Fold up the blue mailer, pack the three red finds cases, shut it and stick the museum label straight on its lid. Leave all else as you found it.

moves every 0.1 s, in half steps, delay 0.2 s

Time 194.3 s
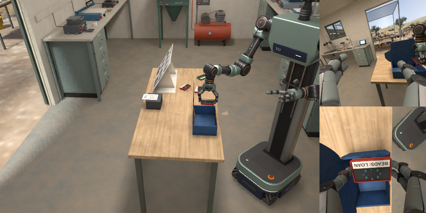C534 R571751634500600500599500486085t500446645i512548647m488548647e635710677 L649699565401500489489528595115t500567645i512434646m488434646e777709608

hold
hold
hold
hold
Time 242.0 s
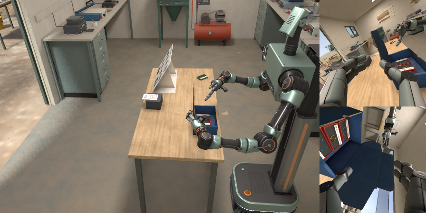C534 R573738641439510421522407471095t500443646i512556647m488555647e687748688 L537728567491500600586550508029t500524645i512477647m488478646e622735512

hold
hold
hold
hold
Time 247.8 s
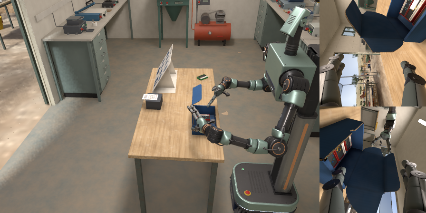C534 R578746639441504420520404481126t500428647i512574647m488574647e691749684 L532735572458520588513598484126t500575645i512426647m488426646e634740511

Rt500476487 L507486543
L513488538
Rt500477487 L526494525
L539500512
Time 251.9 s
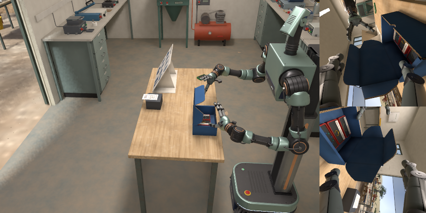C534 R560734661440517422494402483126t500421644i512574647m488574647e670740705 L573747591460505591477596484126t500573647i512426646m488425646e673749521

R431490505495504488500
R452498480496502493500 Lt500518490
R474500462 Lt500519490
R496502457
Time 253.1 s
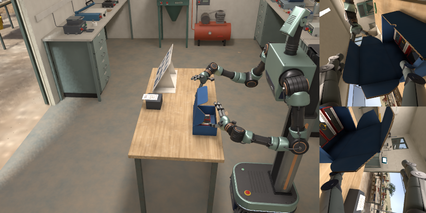C534 R553733654439521424483402487126t500425645i512574647m488574647e666745695 L573746591460505591477596485126t500574646i512426646m488425646e673749521

R514510455 Lt500518490
R502508452
R491506451
R487502469
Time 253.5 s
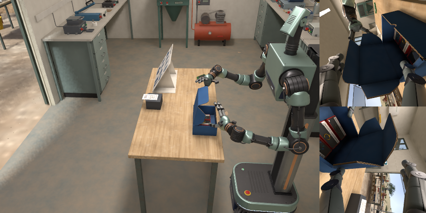C534 R558735646439521424484402487126t500425645i512574647m488574647e669748687 L573746592460505591477596485126t500574646i512426646m488425646e673749521

R493502514 Lt500517491
R495502551
R485500564
R478498552 Lt500517491
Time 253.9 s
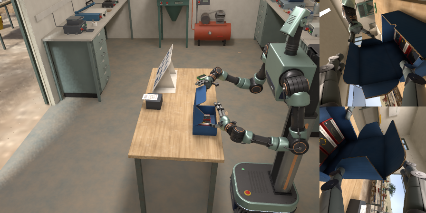C534 R557736647439521423483402487126t500425645i512574647m488574647e668748688 L573746591460505591477596485126t500573646i512426646m488425646e673749521

R482498525
Lt500516492
R499500498
Lt500516492
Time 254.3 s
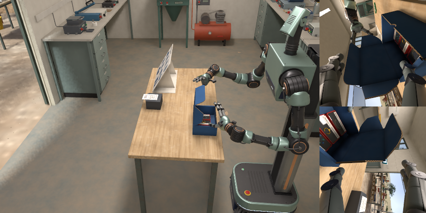C534 R554735654439520423483402487126t500425645i512574647m488574647e665745694 L573746591460505591477596485126t500573646i512426646m488425646e673749520

R499500498t500507500i500493500m500493500 L497510497t500500498i500507500m500508500
R500498497504498502500t500512500i500488500m500488500 L497496497t500491499i500513500m500513500
R501494494507496502500t500512500 L496480493500500497500t500490499i500512500m500513500
R503492495508496504500t500502501i500501500m500501500 L494466484499498496500t500490500i500511500m500512500
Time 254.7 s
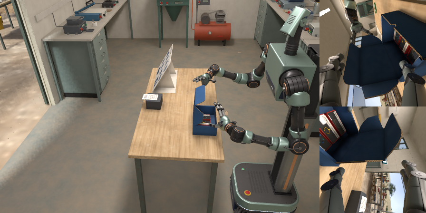C534 R554735654439521423483402487125t500428646i512570647m488570648e666745695 L572747591460506591478596484124t500571646i512430647m488430647e673749520

R506492495507494505500t500509502i500494501m500495501 L492466468495496491500t500492500i500512500m500512500
R508494494507494505500t500500499i500498500m500498500 L487474446490494485500t500494500i500512500m500513500
R505494493505496503500t500501499i500497499m500498499 L477480431487492477500t500495500i500511500m500512500
R503494495505496503500t500498499i500502499 L466484430481490471500t500494500i500512500m500512500
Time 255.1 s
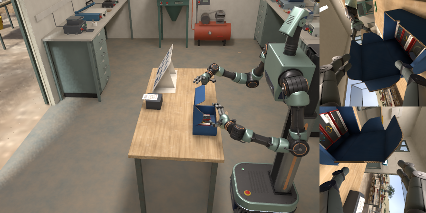C534 R554734653442523422487403481108t500438647i512563648m488563648e664745695 L570741586458511590484597481097t500559646i512445647m488446646e669743506

R505494496508496504500t500510502i500493501m500494501 L458484439478488467500t500492500i500505500m500505500
R506494498508496504500t500500499i500499500m500500499 L453490461475486463500t500491500i500505500m500505500
R504494499505496503500t500504500i500495500m500496500 L449494479473484460500t500491500i500504500
R504496499505496503500t500495499i500503499m500502499 L446496488473482458500t500497500i500501500m500501500
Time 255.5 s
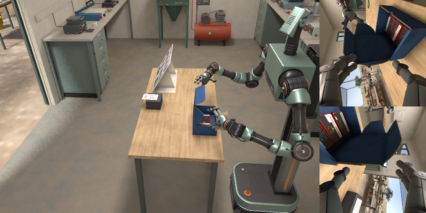C534 R555733651443526422490404475101t500442647i512559647m488560647e663744695 L562738572457534584508594466078t500552646i512456647m488457646e656732490

R505496496505496503500 L447496492474482459500t500493500i500508500m500508500
R505494496505494503500 L448498496473482460500t500498500i500501500m500501500
R505494496507494505500 L453498503474484462500t500497500i500501500
R506494498507496505500 L461498516478488467500t500498500
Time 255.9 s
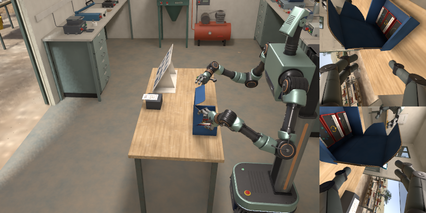C534 R556732650446528421494405470105t500438646i512560647m488561647e662744694 L548738569464565567544575450065t500544646i512461647m488462647e635739508

R506494498505496503500 L473500530482492476500
R507494496507496502500 L488500539490494485500
R506494495508496504500 L497500541
R505492493507496505500 L502502543
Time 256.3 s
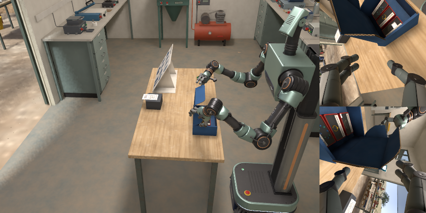C534 R556732650447530421497406466106t500438646i512561647m488561647e661744694 L542739573473578556560559446065t500542646i512460647m488460646e620740530

R506494495505496503500 L504502543
R505496496505494503500 L503502544
R503496497505496503500 L502500537
L501500517
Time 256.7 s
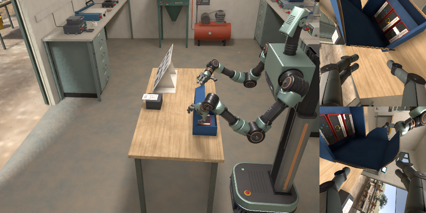C534 R557731649449533421501408461106t500438646i512561647m488561647e660744694 L542740583474579555561558446065t500542646i512460647m488460646e620741542

L503498503
hold
hold
hold
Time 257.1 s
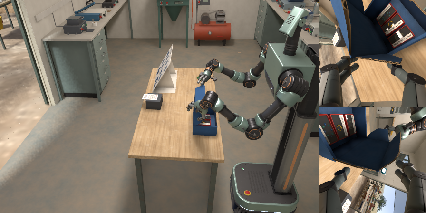C534 R557730649449534421502408460106t500438646i512561647m488561647e659744694 L542740587474579555561558446065t500542646i512460647m488460646e620741546

R508504491496502495500 L509504505504498499500
R513510481491506492500 L519508513509496498500
R513512479488508492500 L521506519510496500500
R512514480488506495500 L519502520507498499500
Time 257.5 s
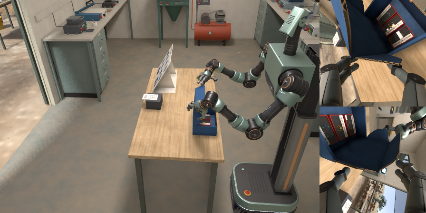C534 R558731648449533421499408462106t500438646i512561647m488561647e661745692 L543741587474578556562559448065t500542646i512460647m488460646e622742546

R508516478487504497500t500500499 L518498524
R506516479487502500500 L515496524501500502500
R514514486493498511500 L517498514504504507500
R524514491502496522500 L521502503507510512500
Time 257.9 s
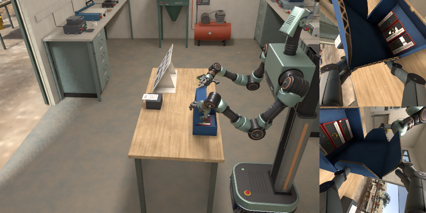C534 R560735643447526420495404472106t500438645i512561647m488561647e665748687 L547741593473576559562561451065t500542646i512460647m488460646e626744551

R528512493504496527500 L523502497510512515500t500499499
R529514494504496527500 L523502494510510518500t500498499
R527516496503496526500i500498500 L523504494508510516500
R526516497503494526500 L523506497508512516500
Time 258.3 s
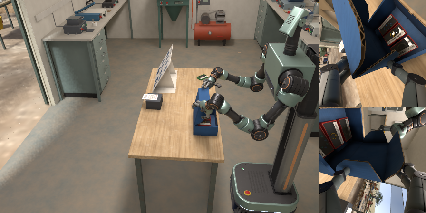C534 R565738641445519419513406470106t500438645i512562646m488561647e674749687 L551742593469569566551570450066t500543645i512460647m488460646e633747546

R523516497505494525500t500499501 L519508498510512518500t500498500
R520516496506494523500i500498501 L516510497509512521500t500498500
R519516498506492523500 L516510497508512522500
R519516498506492523500i500497501 L516512497508510522500
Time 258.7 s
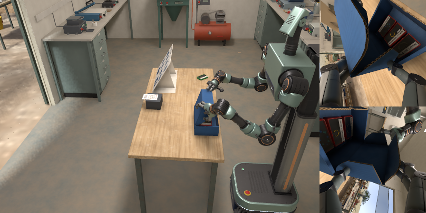C534 R569741641445512417529410468107t500438645i512562646m488561647e680749687 L555743593467561572539578451065t500542645i512460647m488460646e641750538

R516518497506492523500 L516514497508510522500t500498501
R516518497506492523500 L516514497508512522500
R514518499509494524500 L513514497506512523500
R513518497509494524500t500501500 L512514498505512525500
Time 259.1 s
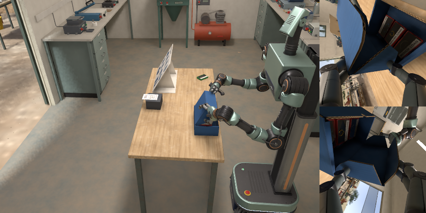C534 R573745640449507415546418465107t500437646i512562647m488561647e683749686 L558746592464552578521586453065t500541645i512459647m488460646e650751532

R513518497509494524500 L512514498503510526500
R512518498509494524500 L513514497503510526500i500502499
R512518498509494524500i500497500 L513516497503510526500t500499500i500503499
R512520498510494525500 L512516498502510527500t500500499
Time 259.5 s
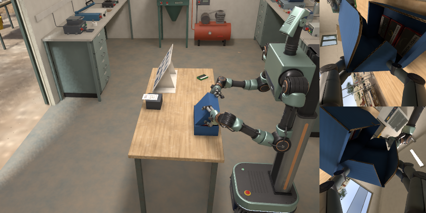C534 R576749640451504413561430462107t500437646i512561647m488561647e684749686 L560749592462542582501589454065t500541646i512458647m488460646e656751527

R512522498513494525500t500502500 L512516498503510529500t500501500i500504500
R510522500512494524500 L512516498503510526500i500505500
R507512499507496515500 L509510498501506517500i500505500
Rt500502500
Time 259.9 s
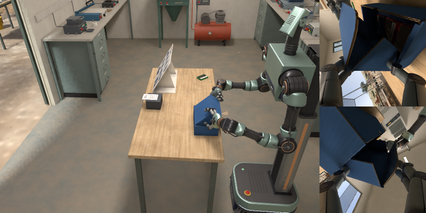C534 R578754640454503411574446460106t500437646i512560647m488561647e684749685 L563752591460533586480588457066t500541645i512457646m488460646e662751525

Lt500499500i500506499
R502498499i500499501
hold
Li500506500
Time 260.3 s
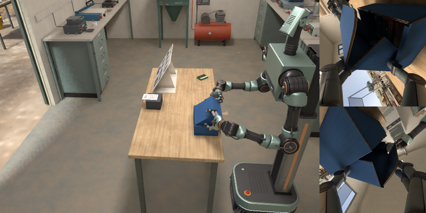C534 R579755640455503411577450460105t500438645i512561647m488561647e684749685 L563753591460531586475587457066t500542645i512458646m488460646e663751524

hold
Ri500499500 Li500506500
hold
Rt500501500
Li500506500
L500500500500500500500t500498500
R502502499502498496500 L500504500496498495500
R503504500502498493500 L500510500492498491500i500507499
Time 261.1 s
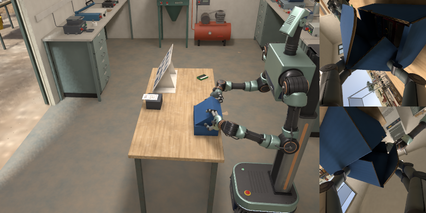C534 R579755640455503411577450460106t500438645i512561647m488561647e684749685 L563753591460531586475587457066t500542645i512459647m488460646e663751524

R503506500502498490500 L500512500491496489500
R503510500502498490500t500500501i500499500 L500512500490496488500
R506510501501498492500 Lt500502501i500505500
R506510501t500498500 L503508500t500505501i500504500
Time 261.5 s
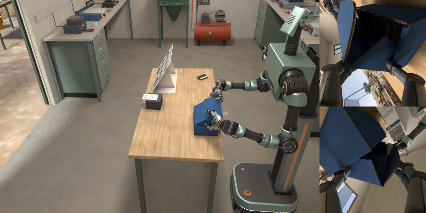C534 R579755640456506410575448460104t500440645i512561647m488561647e683749685 L563755591460539583482585451060t500537645i512461646m488460646e661751527

L504508499500498497500t500506501
Rt500496499 Lt500508500i500503500
Lt500509500
Rt500495499 Lt500510500
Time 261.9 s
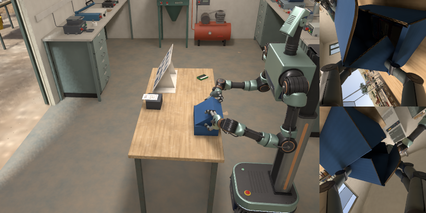C534 R579755640457507410575448460103t500441646i512561647m488561647e683749686 L563755591460540582484585450059t500536645i512461646m488460646e661751527

Ri500491500m500492500 Lt500511500
Ri500484501m500480502 Li500502500
Rm500480501 Lt500512500
Ri500491501m500482501 L502508499t500513500i500501500
Rt500495499i500498501m500483500 Lt500514500
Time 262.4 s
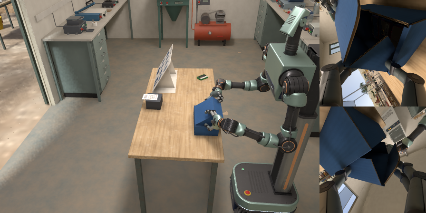C534 R579755640457507410576448460095t500440646i512555647m488550648e683749685 L563755591460540582484585451059t500537645i512461646m488460646e661751527

Rt500495499i501503500m500482499 Li500500501
Rt500496500i500495501m500481498 Lt500515501
Rt500497499i500494500m500481497 Lt500515501
Rm500481497 Lt500516501i500499500
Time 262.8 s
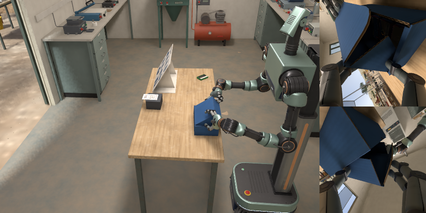C534 R579755640457506410576448460090t500439646i512551648m488540649e683749685 L563754591460540583484586451060t500538645i512461647m488460646e661751527

Lt500516500
hold
Lt500517499
hold
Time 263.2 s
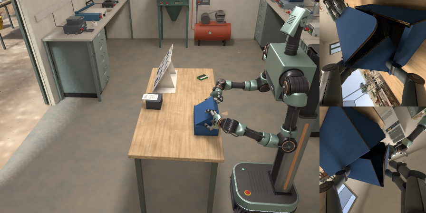C534 R579755640457507410576448460084t500438645i512545648m488535648e683749685 L563754591460540583484585451062t500539645i512460647m488460646e661751527

Ri500491499m500492498 Lt500518499
Ri500483500m500485499
Ri500481498
Ri500481497 Lt500519499
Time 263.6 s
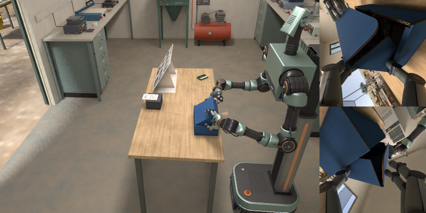C534 R579755640457506410576448460081t500439645i512538647m488535648e683749685 L563754591460540583483586451062t500540645i512460647m488460646e661751527

Ri500481495
Ri500482494m500489498
Rt500497499i500482494m500490499
Rt500496499i500483493
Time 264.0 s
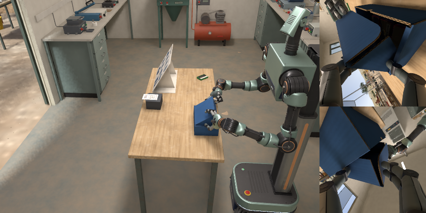C534 R579755640457506410576448460071t500439645i512523645m488530649e683749685 L563754591460540583483586451063t500540645i512460647m488460646e661751527

hold
hold
Rm500492499 L500514497497500497500
Rm500491498
Rm500489498
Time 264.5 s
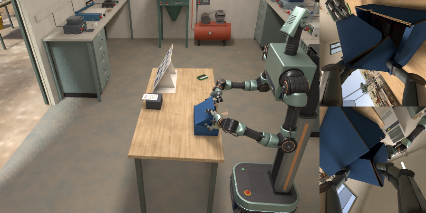C534 R580755639458506410576448461066t500438645i512515642m488526649e683749685 L563754591460540583483585451063t500540645i512460647m488460646e661751527

R498514504501502494500m500489498 L502514496499500498500
R500516503506502501500i500490496m500488498 L503514495498504504500
R501520502511502507500 L506516495498508510500t500518500i500499500
R500520500512502508500 L506516495497510513500
R500522500513502510500 L506518495499510514500
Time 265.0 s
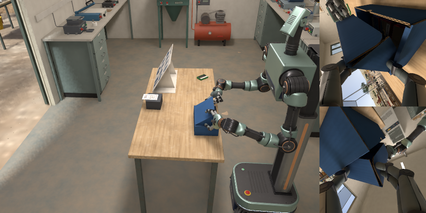C534 R580755639457507410578452460064t500437645i512513642m488524649e684749685 L563754591461539583479585451063t500540645i512460647m488460646e661751526

R500522500513502510500 L506518495497510515500
R497522500513502510500 L503518495497510515500
R497522500515502511500 L503518495496510514500i500500499
R497520500515504511500 L503520495496510514500t500517499
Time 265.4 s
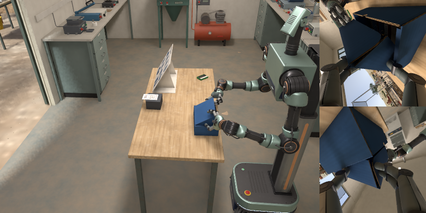C534 R581758639457510411583465456061t500438645i512511641m488520649e685749684 L565754591462534586464580452064t500541645i512459647m488460646e663750524

R497520500513504510500 L503520495497510515500i500501499
R496520501512502511500 L502520496496508514500
R496516501508502506500 L499518496496506508500t500517499
hold
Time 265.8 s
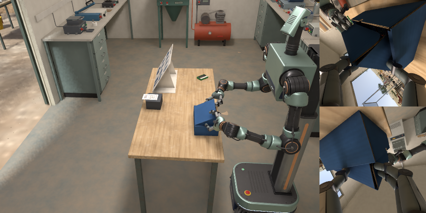C534 R582760638455513412586479453060t500438645i512510641m488518648e687749684 L567755591464531588451574454064t500541645i512459646m488460646e664750523

R493510501 Li500502500
hold
R494508502t500498499i500496498m500497499
R498504504t500499500i500499500m500499500 Lt500517500
R502498506i500501500m500501500
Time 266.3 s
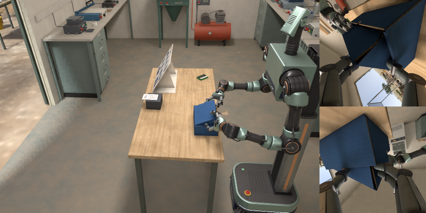C534 R582761638454514412586483453059t500438645i512510641m488517648e687749683 L567755591465531588448572454064t500540645i512459646m488460646e664750523

R505494506t500498500i500502500m500502500 Lt500517500i500503500
R507490505t500497500i500503500m500503500 L497514497497502500500
R505490506t500495500i500503500m500505500 L502510496490508500500
R504492507t500491500i500524504m500518499 L503506495483516504500
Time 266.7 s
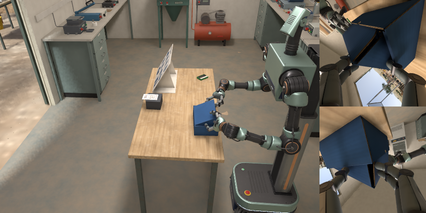C534 R583759640454515413586482452063t500436645i512513641m488519648e689748686 L567755590465531588448572454064t500540645i512458647m488460646e663750522

R502494509i500535505m500527498 L502502493479520507500t500515499
R502494506t500497500i500533504m500529498 L505500493478520508500t500511499i500500499m500499500
R504494507t500504500i500522501 L506498495477518506500t500497500i500503500m500502500
R505492509t500507500 L506498495475516505500t500492500m500503500
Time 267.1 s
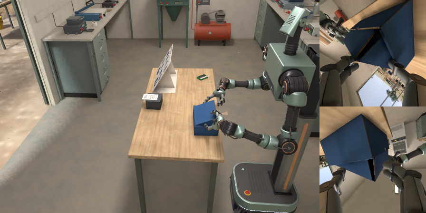C534 R584758642454515413585481452098t500427645i512542647m488542647e690747689 L567755590474542587439563452071t500547645i512460647m488460646e657750522

R505492509499500498500t500508501i500505500 L509500495473512499500t500490500i500504500m500504500
R506492511497502497500t500508500 L509502495471506493500t500490500i500507500m500506500
R507490515498502494500t500508500 L507504496471502490500t500494500m500504500
R506490516496500493500t500508500 L507506496473500489500t500496500i500505500m500501500
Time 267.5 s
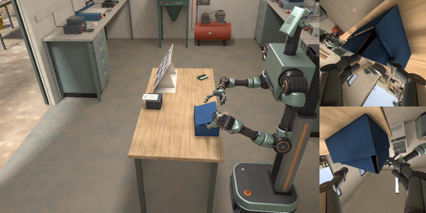C534 R585756644453515413585479451098t500437646i512552647m488553646e691746692 L569756589482561577436553444059t500538645i512460647m488464646e652750527

R505490519495500491500t500507500 L506508498473498489500t500497499i500504499m500500499
R505490522494502489500 L505510496474498490500t500505500i500497500m500494500
R506488523493504488500 L507514496484498493500
R508488525493504485500 L509520498493496495500i500496500
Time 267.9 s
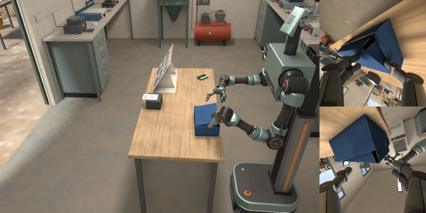C534 R585754649454515413582470451091t500445645i512553647m488553646e692743698 L570758588487575564441546434058t500537645i512461647m488463646e647751538

R510486525492502484500 L507522496497496497500
R510484528492502484500 L509524498500496497500t500502500
R507484531492502484500 L507524499
R507484531490504485500 L504524499502498499500
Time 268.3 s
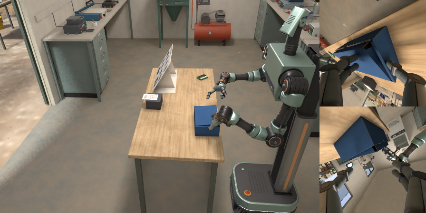C534 R587751655454516413577457452090t500446645i512553647m488553646e693737707 L571763588487577563444547431065t500541645i512458646m488460646e649752540

R509486529489504483500 L502522499
R509486526492502484500 L504522499i500501500
R506490516494502489500 Li500502500
L502506499
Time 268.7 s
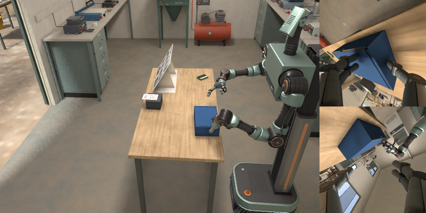C534 R588748661454515413570445454090t500446645i512553647m488553646e694730716 L572767588487576564445548432067t500542645i512456646m488460646e652752539

Li500504500
R502498499 Li500505501
Li500506501
R498500504500500497500t500503500i500496500m500495500 L502500499i500507501
R484504521503506482500t500511500i500488500m500487500 L502486499
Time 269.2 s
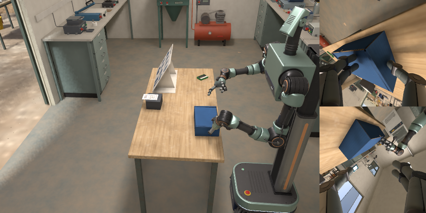C534 R589748662454515413569444454090t500446645i512553647m488553646e694729716 L572767588487576564445548432067t500542645i512456646m488460646e652752539

R466506538505512465500i500488500 L505468496i500508500
R461504547504516458500t500509500i500488500m500488500 L509454482i500504500
R464500545504518458500t500506500i500488500m500488500 L518450465i500499500
R469498541504520461500t500505500i500488500m500488500 L525442446502500499500i500497500
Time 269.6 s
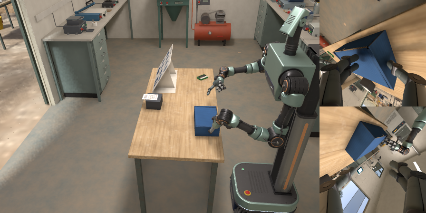C534 R583750668452525416555434449070t500455646i512543647m488542646e690726720 L572763587487576563445548431064t500542645i512462647m488460646e650752536

R471496540502522462500t500505500i500488500m500488500 L533436436503498495500
R474494537502524462500t500511500i500489500m500489500 L535436466512492480500
R475494539502528462500t500512500i500495500m500495500 L534436500522486461500
R478496539500530466500t500512500i500495500m500496500 L531436521526482450500
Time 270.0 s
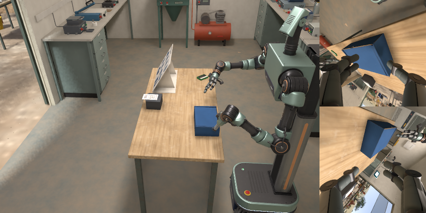C534 R576750678450542424525423441052t500461646i512530647m488529647e684723724 L578750576489576564448551431065t500542645i512460647m488460646e648745513

R479494538500532466500t500502500m500497500 L528434528526482447500
R481492534500534469500t500509498i500490498m500490498 L528432528526482447500
R483494530499534470500t500502500i500499500m500499500 L530430527526482447500
R485494526498536473500t500511497i500494498m500495498 L530430527525484446500
